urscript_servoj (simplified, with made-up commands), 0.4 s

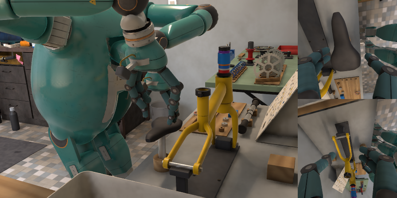R joints 91 96 -74 102 120 -77 -148, 445 -348 312, 4 32 -95, -99 12 0, 58, tips 0 -38 145, 12 37 147, -12 37 147. L joints 102 19 -83 105 -94 81 -83, 309 -92 172, -1 0 -100, -98 18 1, 87, tips 0 53 146, 12 -51 147, -12 -52 147. Torso joints 463. Base. Camera 743 -920 522, -47 83 -30, 88 47 -6
right: servoj([1.5885, 1.6745, -1.3000, 1.7774, 2.0880, -1.3423, -2.5912])
right: rq_move(137)
right: set_thumb([0.000, -0.038, 0.145])
right: set_index([0.012, 0.037, 0.147])
right: set_middle([-0.012, 0.037, 0.147])
left: servoj([1.7717, 0.3355, -1.4505, 1.8329, -1.6375, 1.4059, -1.4529])
left: rq_move(79)
left: set_thumb([0.000, 0.053, 0.146])
left: set_index([0.012, -0.051, 0.147])
left: set_middle([-0.012, -0.052, 0.147])
set_torso([0.463])
set_base([0.000, 0.000, 0.0000])

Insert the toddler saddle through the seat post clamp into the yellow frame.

right: rq_move(139)
right: set_thumb([0.000, -0.037, 0.145])
left: servoj([1.7634, 0.3319, -1.4582, 1.8203, -1.6464, 1.3990, -1.4542])
left: rq_move(77)
left: set_thumb([0.000, 0.053, 0.145])
left: set_index([0.012, -0.052, 0.147])
set_base([0.000, 0.000, 0.0002])
